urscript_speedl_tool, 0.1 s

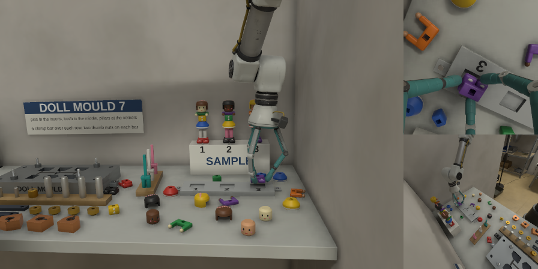R 149 305 888, -9 100 2, -99 -9 12, 31, tips 0 -21 198, 20 11 199, -19 10 199. Base. Camera 344, -1 20 98, 100 3 0

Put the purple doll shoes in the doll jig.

speedl(in_tool([-0.001, -0.001, 0.020, -0.02, 0.02, -0.10]), a=5)
rq_move(232)
set_thumb([0.000, 0.000, 0.000])
set_index([0.000, 0.000, 0.000])
set_middle([0.000, 0.000, 0.000])
set_base([0.000, 0.000, 0.00])
